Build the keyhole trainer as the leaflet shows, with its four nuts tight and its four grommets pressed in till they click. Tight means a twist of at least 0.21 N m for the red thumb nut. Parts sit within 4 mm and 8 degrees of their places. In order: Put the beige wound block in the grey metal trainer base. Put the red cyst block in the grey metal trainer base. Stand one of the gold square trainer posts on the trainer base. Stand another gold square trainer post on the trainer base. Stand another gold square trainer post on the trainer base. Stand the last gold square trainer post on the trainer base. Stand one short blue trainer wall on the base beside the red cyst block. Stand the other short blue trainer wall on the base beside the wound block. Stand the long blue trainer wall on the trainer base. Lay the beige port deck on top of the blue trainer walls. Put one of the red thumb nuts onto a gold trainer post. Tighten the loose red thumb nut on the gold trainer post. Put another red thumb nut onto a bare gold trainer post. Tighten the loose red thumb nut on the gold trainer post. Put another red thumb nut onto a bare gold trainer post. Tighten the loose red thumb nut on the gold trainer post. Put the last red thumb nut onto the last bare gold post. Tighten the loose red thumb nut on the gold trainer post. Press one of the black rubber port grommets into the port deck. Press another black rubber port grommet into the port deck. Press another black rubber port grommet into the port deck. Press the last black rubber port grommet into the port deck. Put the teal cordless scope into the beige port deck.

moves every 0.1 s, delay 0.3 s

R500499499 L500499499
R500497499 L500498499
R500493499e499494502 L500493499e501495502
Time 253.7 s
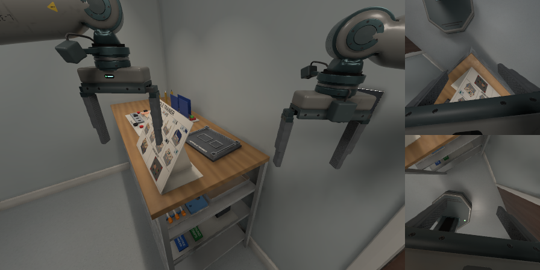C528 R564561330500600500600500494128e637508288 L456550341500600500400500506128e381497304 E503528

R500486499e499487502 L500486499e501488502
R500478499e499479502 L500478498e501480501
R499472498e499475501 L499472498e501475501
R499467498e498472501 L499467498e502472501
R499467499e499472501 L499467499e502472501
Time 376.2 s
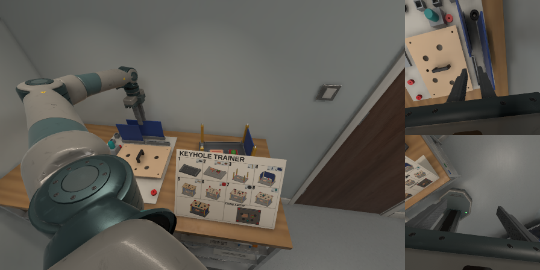C541 R616557259500600500567500426128e639504178 L409635438501600499515501599026e388554356 E547541

L473500502e503501503
L486499500
hold
hold
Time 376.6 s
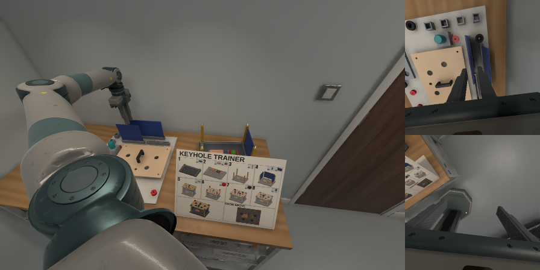C541 R616557259500600500567500426128e639505177 L392636441500600499511501599026e389555357 E547541

hold
hold
hold
hold
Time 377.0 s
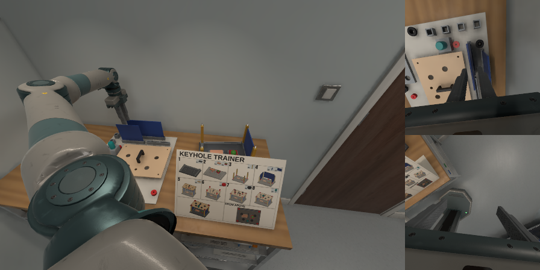C541 R616557259500600500567500426128e639505178 L390636441500600500511500599026e389555356 E547541

hold
L501498498
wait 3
L500502497500499500500
L500507495
L500514495
L500519496
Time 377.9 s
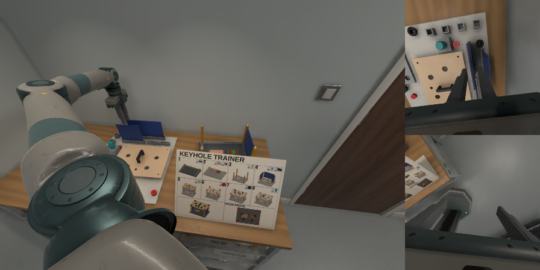C541 R616557259500600500567500426128e639505178 L390637441500600500511500599026e388555356 E547541

L500520498
L500518499
L500515499
L500512498
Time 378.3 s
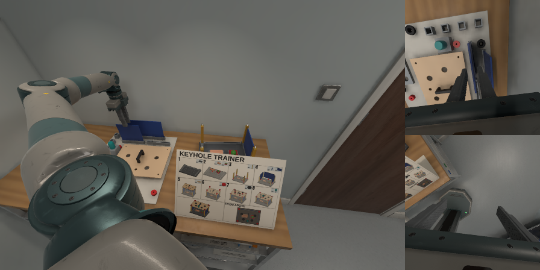C541 R616557259500600500567500426128e639505178 L390642440500600500510500599026e389555357 E547541

L500508499
L500505498
hold
hold
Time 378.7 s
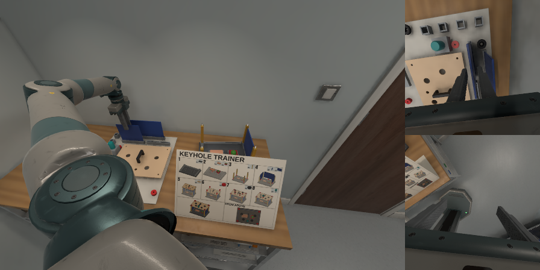C541 R616557259500600500567500426128e639505177 L390647440500600500510500599026e390556358 E547541

hold
L500498499500500500474
hold
hold
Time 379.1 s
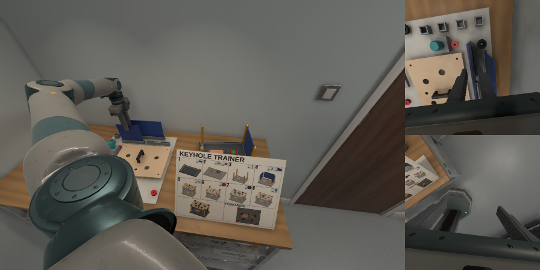C541 R616557259500600500567500426128e639505178 L390648440500600500510500599026e390556358 E547541

L500499498
hold
hold
hold
hold
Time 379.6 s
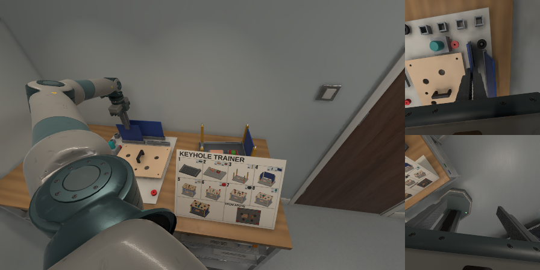C541 R616557259500600500567500426128e639505177 L390648440500600500510500599004e390556358 E547541

L500490498
L500482498
L500474499
L503471498
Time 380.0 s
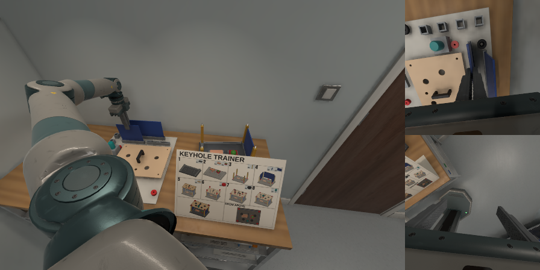C541 R616557259500600500567500426128e639505178 L390647440500600500510500599004e390556358 E547541

L515471495500503500500
L530473491500507500500
L546478487500514500500
L558483484500521500500e496500495
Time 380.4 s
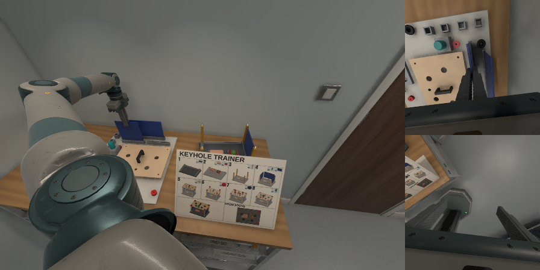C541 R616557259500600500567500426128e639505177 L391639440500600500511500599004e388555356 E547541

L565488482500527499500e500501499
L568492481500530499500e503501502
L569494481500531499500e507501507
L570496481500531499500e511501511
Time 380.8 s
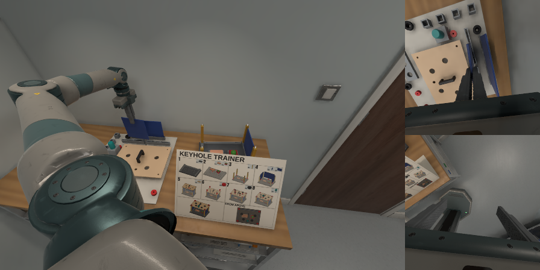C541 R616557259500600500567500426128e639505178 L407634436499600500530500595004e386554354 E547541

L570497481499531499500
L571498481499531499500
L571499481499531500500
L570500480500531500500
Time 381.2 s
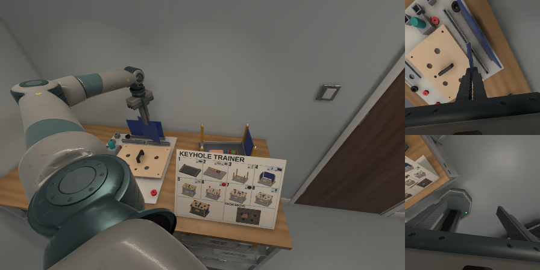C541 R616557259500600500567500426128e639505178 L429633430499600500560500580004e388554356 E547541

L570501480500531500500
L570502480500531499500
L570502481500531499500
L570502481500531499500
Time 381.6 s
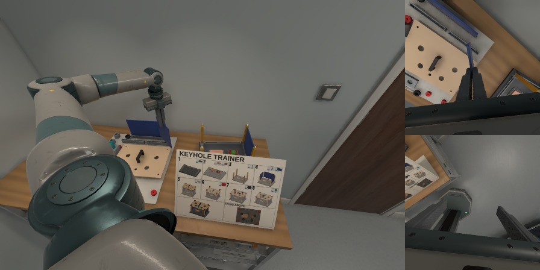C541 R616557259500600500567500426128e638504178 L452633424499600500584501554004e395554362 E547541

L570503481500531500500e540500527
L569505481500530500500e542500527
L567506481500524500500e544500525
L562507483500517499500e544502523
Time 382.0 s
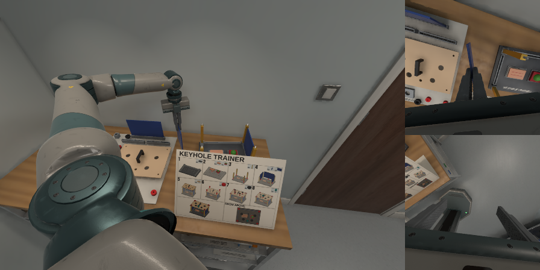C541 R616557259500600500567500426128e638504178 L474634419500600500597500523004e405555370 E547541

L552508486
L538509488
L523507492
hold
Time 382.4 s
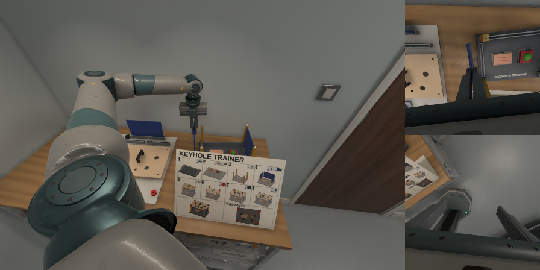C541 R616557259500600500567500426128e638504178 L494637414500600500600500501004e418555377 E547541

hold
hold
hold
hold
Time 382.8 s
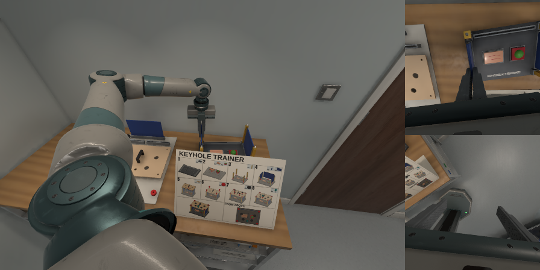C541 R616557259500600500567500426128e638504177 L500639412500600500600500499004e422556379 E547541

L501500498
L501502497500501501500
L500505497
L500506498
L500507499500500500500
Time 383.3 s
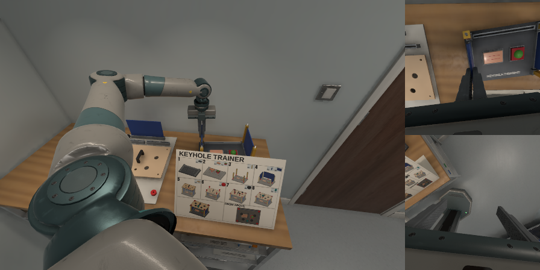C541 R616557259500600500567500426128e638504178 L500640412500600500600500499004e423556379 E547541

L500508499
L499509498
L499509498
L500508498
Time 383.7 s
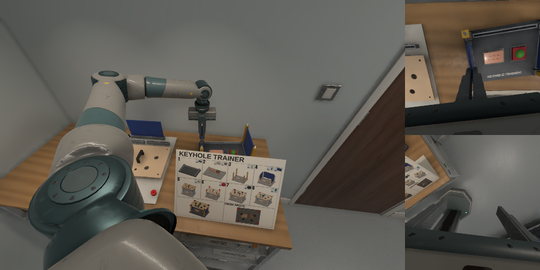C541 R616557259500600500567500426128e638504178 L500642412500600500600500499004e424557379 E547541

L500506499
hold
hold
L500500498
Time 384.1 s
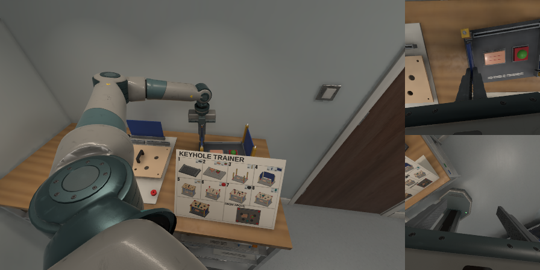C541 R616557259500600500567500426128e638504177 L500645412499600500600501499004e424558379 E547541

hold
hold
L500500499500500500510
L500500499500500500509
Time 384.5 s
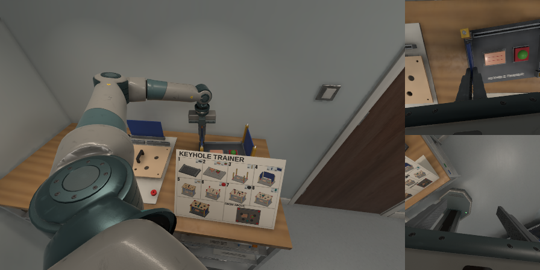C541 R616557259500600500567500426128e638504178 L500646412499600500600501499004e424558380 E547541

hold
hold
hold
hold
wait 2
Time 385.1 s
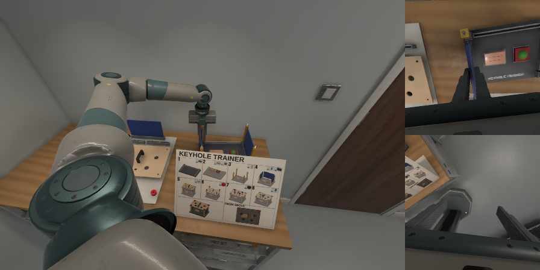C541 R616557259500600500567500426128e638504178 L500646412499600500600501499013e424558380 E547541

L500489498
L500479498
L499468499
L496463500500499500500
L483466505500495500500
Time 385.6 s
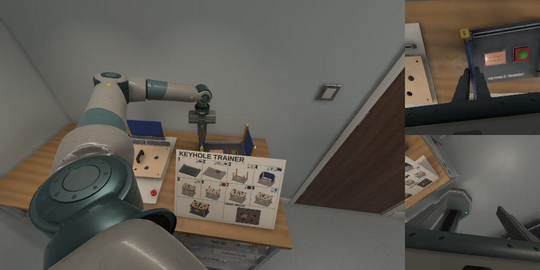C541 R616557259500600500567500426128e638504178 L500645412499600500600501499013e424558379 E547541

L468473512500489500500
L452481519500480500500
L441488524500471500500
L434494527500466500500
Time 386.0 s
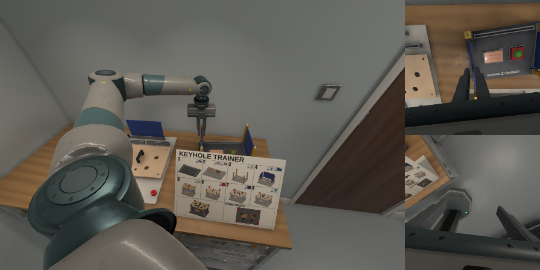C541 R616557259500600500567500426128e638504178 L498634413499600500600501502013e419555378 E547541

L431498528500463500513
L430500528500462500500
L430502528500461500500
L430503528500461501500
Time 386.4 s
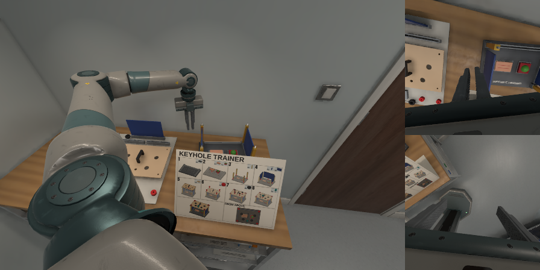C541 R616557259500600500567500426128e638504178 L480631421500600500595500532013e408555372 E547541

L430503528501461501500
L430504528501462501500
L430504528501462501500
L430505528501462501500
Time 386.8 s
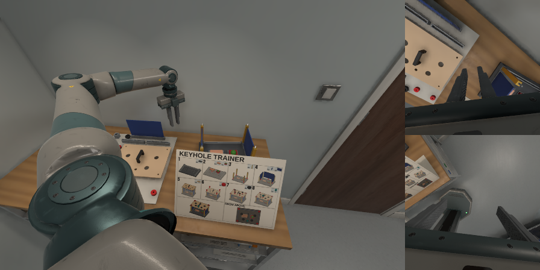C541 R616557259500600500567500426128e638504178 L458632430500600499573501569026e401555367 E547541

L430506527501463501500
L432506526501468501500
L436505525501475501500
L446504521501484500500
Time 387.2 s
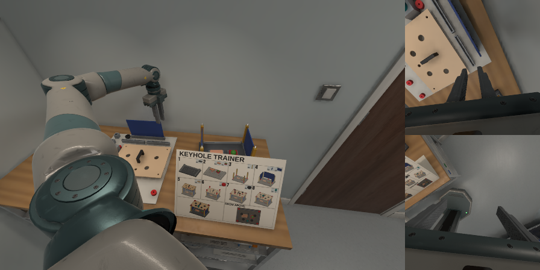C541 R616557259500600500567500426128e638505178 L435634440500600499538501593026e398555365 E547541

L458503517
L474501510
hold
hold
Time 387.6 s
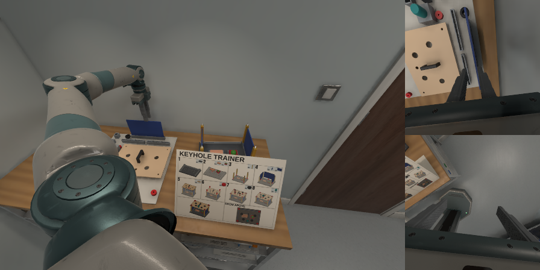C541 R616557259500600500567500426128e638505177 L416636448500600499512501599026e400556366 E547541

hold
hold
L498503498501500501500
L498507498
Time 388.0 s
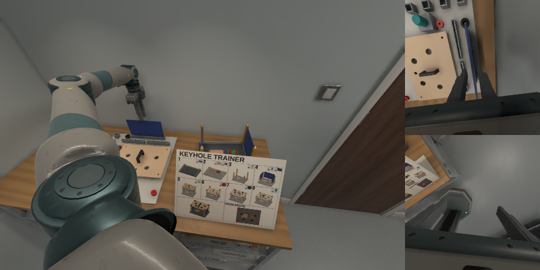C541 R616557259500600500567500426128e638505177 L411636450500600500510500599026e401556367 E547541

L498514498
L499519498
L500520498
L500517499
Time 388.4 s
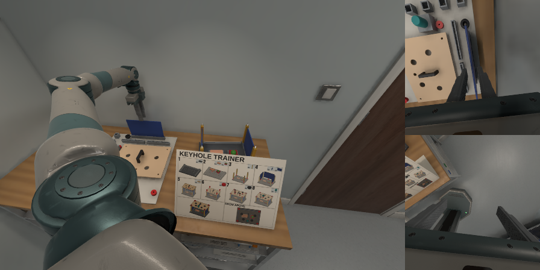C541 R616557259500600500567500426128e638505177 L411639450499600500510500599026e400556366 E547541

L500514499
L500511499500500500500
L500508498
L500505498
